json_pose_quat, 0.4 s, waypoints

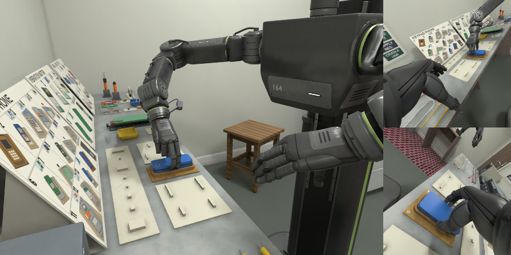R 435 -148 30, 0 1 -100, 15 99 1, 45, tips 13 11 104, 20 68 106, 5 68 105, -8 35 47, -18 35 43. L 389 200 136, -9 -41 -91, -76 62 -21, 81, tips 13 10 103, 18 -89 104, 3 -90 105, -11 -90 102, -24 -88 86. Base. Camera 704 434 353, -47 -81 -34, -86 51 -3
{"right": {"position": [0.435, -0.148, 0.030], "rotation": [0.001, -0.073, -0.997, -0.007], "gripper": 0.045, "thumb": [0.013, 0.011, 0.104], "index": [0.020, 0.068, 0.106], "middle": [0.005, 0.068, 0.105], "ring": [-0.008, 0.035, 0.047], "little": [-0.018, 0.035, 0.043]}, "left": {"position": [0.389, 0.200, 0.136], "rotation": [0.129, 0.400, -0.890, 0.174], "gripper": 0.081, "thumb": [0.013, 0.010, 0.103], "index": [0.018, -0.089, 0.104], "middle": [0.003, -0.090, 0.105], "ring": [-0.011, -0.090, 0.102], "little": [-0.024, -0.088, 0.086]}, "base": [0.000, 0.000, 0.000]}

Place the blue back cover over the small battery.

{"right": {"position": [0.434, -0.148, 0.029], "rotation": [0.000, -0.078, -0.997, -0.007], "gripper": 0.052, "thumb": [0.013, 0.006, 0.104], "index": [0.020, 0.072, 0.106], "middle": [0.005, 0.072, 0.105], "little": [-0.018, 0.034, 0.044]}}
